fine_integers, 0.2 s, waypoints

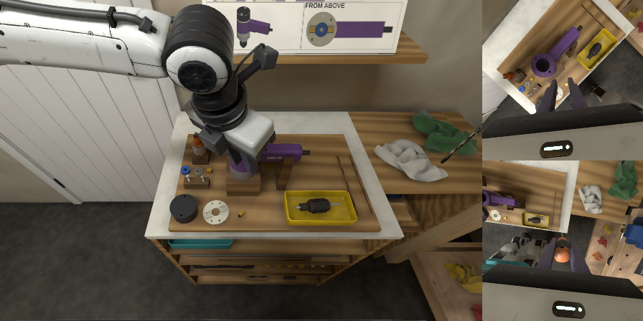R 403 -373 391, 0 0 -100, 0 -100 0, 33. L 412 -7 210, 21 -18 -96, -62 -78 1, 28. Base. Head 0 52. Camera 145 0 561, 62 0 -79, 0 -100 0
40328,-37345,39064,-31412,20,-12,3254,41205,-702,20962,28484,-9889,3899,2843,0,0,0,16,9075

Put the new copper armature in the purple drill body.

40328,-37320,39083,-31418,21,-13,9,42509,2536,21317,29470,-7759,3650,2843,2,8,3,21,9054
